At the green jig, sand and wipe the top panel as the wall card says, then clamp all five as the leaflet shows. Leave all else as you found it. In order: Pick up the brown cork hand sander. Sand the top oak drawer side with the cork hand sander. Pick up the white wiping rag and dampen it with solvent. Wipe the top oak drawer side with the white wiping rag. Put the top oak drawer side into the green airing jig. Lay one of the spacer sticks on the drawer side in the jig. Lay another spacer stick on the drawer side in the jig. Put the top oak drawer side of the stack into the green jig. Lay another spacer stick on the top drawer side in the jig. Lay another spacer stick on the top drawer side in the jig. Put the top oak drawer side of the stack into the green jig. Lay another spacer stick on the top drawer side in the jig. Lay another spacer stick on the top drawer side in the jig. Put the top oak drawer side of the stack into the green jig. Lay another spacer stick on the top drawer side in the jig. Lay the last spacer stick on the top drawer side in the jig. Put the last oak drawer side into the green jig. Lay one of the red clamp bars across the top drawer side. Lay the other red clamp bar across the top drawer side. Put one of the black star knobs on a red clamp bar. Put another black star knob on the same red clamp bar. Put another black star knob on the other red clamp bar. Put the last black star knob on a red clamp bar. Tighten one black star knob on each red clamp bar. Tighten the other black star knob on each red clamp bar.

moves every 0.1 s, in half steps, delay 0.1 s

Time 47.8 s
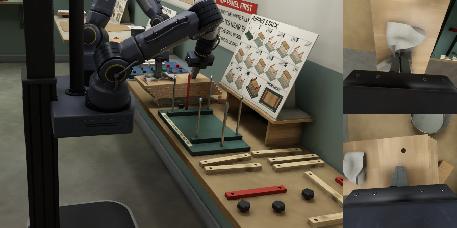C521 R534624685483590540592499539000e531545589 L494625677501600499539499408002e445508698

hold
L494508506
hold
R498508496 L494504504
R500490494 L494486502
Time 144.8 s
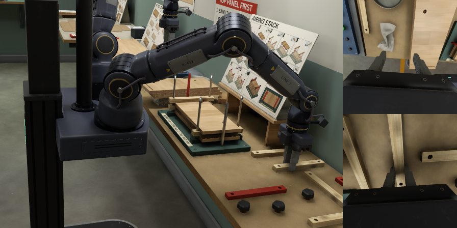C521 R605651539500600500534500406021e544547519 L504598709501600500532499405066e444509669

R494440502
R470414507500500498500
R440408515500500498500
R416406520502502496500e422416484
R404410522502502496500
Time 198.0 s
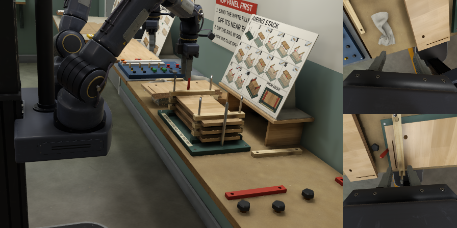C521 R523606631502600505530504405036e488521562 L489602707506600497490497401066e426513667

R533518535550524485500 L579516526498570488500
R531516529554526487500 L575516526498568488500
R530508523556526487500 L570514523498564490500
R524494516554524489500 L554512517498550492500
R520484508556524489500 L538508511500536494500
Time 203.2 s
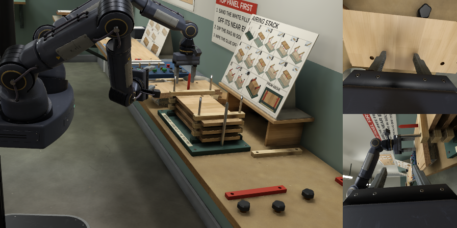C521 R490612626531499595505600499064e468545531 L525634688500600500408500460066e453543676

R493570542484458502500 L482512486
R507572536478462500500 L467506471
R516560524478472498500 L455506461
R518540514482482496500 L453506461
R512520506490492498500 L449506459
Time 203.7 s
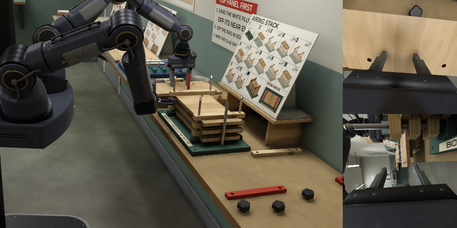C521 R492628634503515599507599485064e472552540 L518635682500600500408501460065e449537674

L447506459
R498498498498500500500 L445506457
L447506459
R498498500 L445506457
L447506459
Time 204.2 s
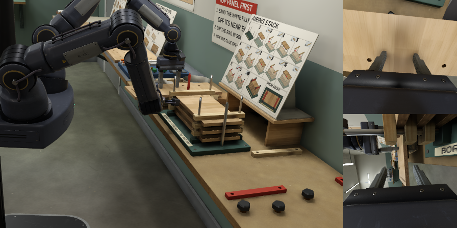C521 R493629635502517598508598482064e472552541 L505635672501600500408501460065e442528672

L453506463
L461502469
L472480481
L482454496498500500500
L482430518492500496500
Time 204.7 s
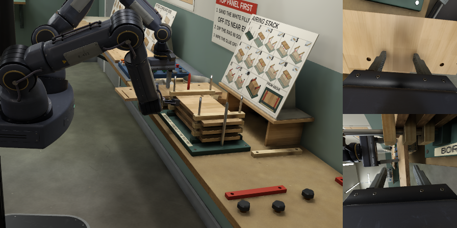C521 R493629635502517598508598483064e472552541 L497631667500600500408500460066e436522670

L469420535486500494500
L459416549484500494500
L457418549482500494500
L465436539486500494500
L473452529490500494500
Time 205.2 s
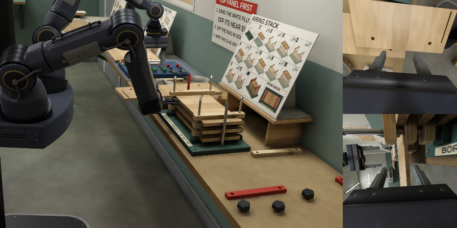C521 R493629635502517598508598483064e472552541 L489612677506599487408500460066e420516676

L486474514494500498500
hold
hold
hold
R498498498
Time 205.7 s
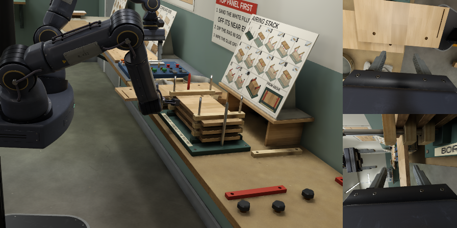C521 R493629635502517598508598482064e472552541 L487608679507598484408500460066e414514678

hold
R500500510 L498484498
R501504534502498500500 L498458498
R501506550 L508434486
R499506548 L527424463
R499506540 L549428435
R499506536 L566442417
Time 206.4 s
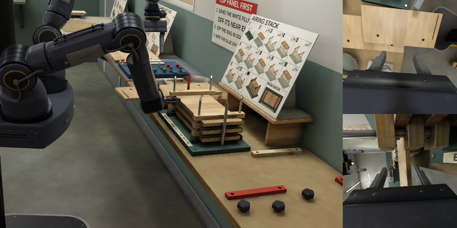C521 R493631643501517599508598483064e473555547 L490596676507598484408500460066e412512676

R501502526500500500460 L574452407502500500500
R498500514500500500460 L576456404
R498498504500500500460 L574454403502498500500
L574456405
R498498498500500500460 L574456407
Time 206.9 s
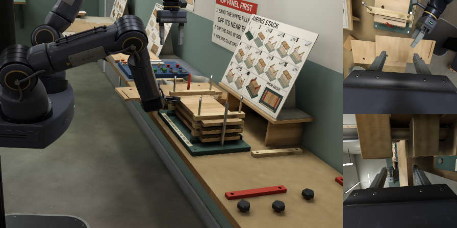C521 R493632649501517599508598483059e474558551 L509583654507599485409500459066e427516669

R498498498500500500460 L570460409500500500500
R498496498500500498469 L558466425
L543474441
L527484467
L510492486
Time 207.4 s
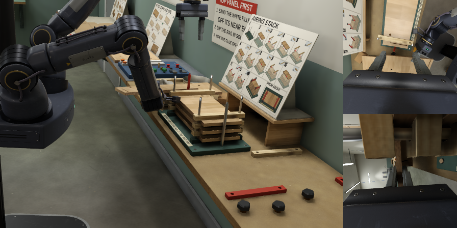C521 R493631649501516599508598484012e474558551 L526573632506599486409500459066e446526654

hold
hold
hold
R498476498
R496446498498500500500
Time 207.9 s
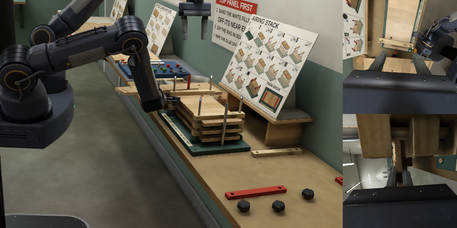C521 R493631649501516599507598484012e474557550 L527573631506599486409500459066e447526654

R492412498504500500500 L496498498
R486398496510500502500
R488394490512504504500
R494398484514512504500
R513422472512526502500e471454467
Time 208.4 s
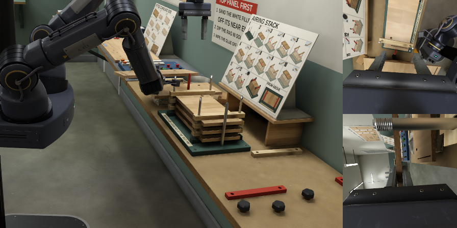C521 R492611648502514599505599486012e467543545 L527573631506599486409500459066e447526654

R531444463508538500500
R539466457504544500500
R541474453504546498500
R541476453502546498500
R541478455502544500500
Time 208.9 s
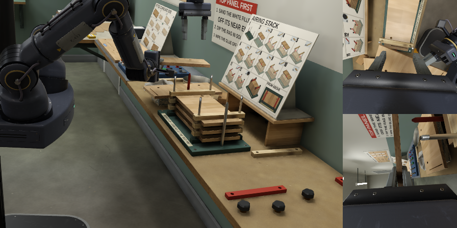C521 R500598637539509592501600490012e458530539 L527573631506599486409500459066e447526654

R541478453502546500500
R539482451500546500500e474474523
R539482451500544502500e471474527
R539482451498544502500e473478527
R539484451498546502500e475480528
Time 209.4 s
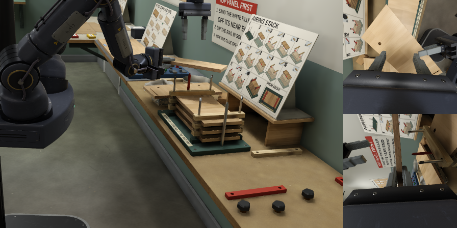C521 R510594625570511571495599490012e451523543 L527573631506599486409500459066e447526654

R537486449496546502500
R537486449496546504500
R535486449496544504500
R535488449494546504500
R535488449494544504500
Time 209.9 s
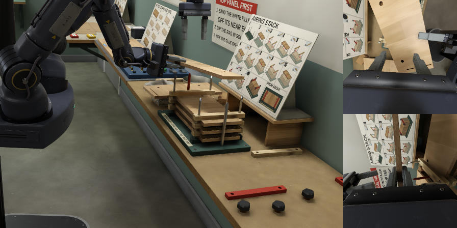C521 R521591610593518531484598489012e443518551 L527573631506599486409500459066e447526653

R533490449494544504500
R531490451494542504500
R525492458494536504500
R517490468496528504500
R506494482498514500500
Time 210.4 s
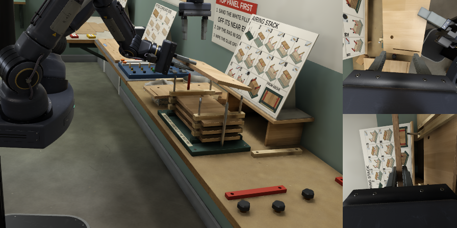C521 R529590599597525497475596491012e442518557 L527573631506599486409500459066e447526653

R502494492500504498500
hold
R498496500
R498496500500500496500
hold
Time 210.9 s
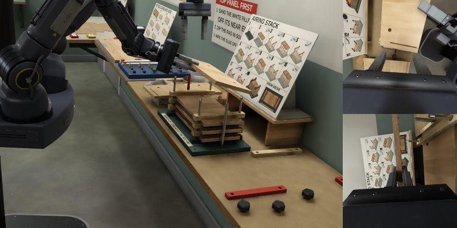C521 R530590597596526490473596492012e442518558 L527573631507599486409500459066e447526654

R496500512498502496500
R489508534498504496500
R485518548498504494500
R487528542
R491536526
